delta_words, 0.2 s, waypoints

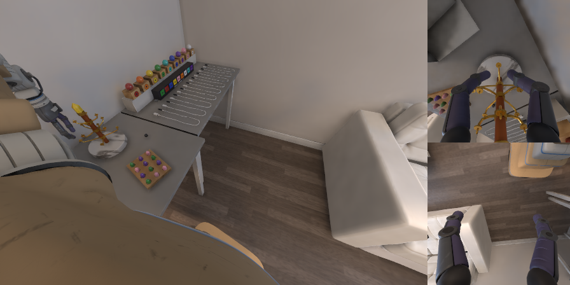R 488 283 -7, 0 100 0, -85 0 53, 126, tips 0 -74 146, 0 74 147. L -609 443 424, 0 100 0, -55 -1 83, 30, tips 0 23 146, 0 -23 146. Base. Head 32 50. Camera 586, 0 77 64, 100 0 0

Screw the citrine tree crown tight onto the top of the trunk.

R right 0 tipaway 0 L down 15 near 1 tipaway 0 close 1t500500500i500500500 B500500499 E499500
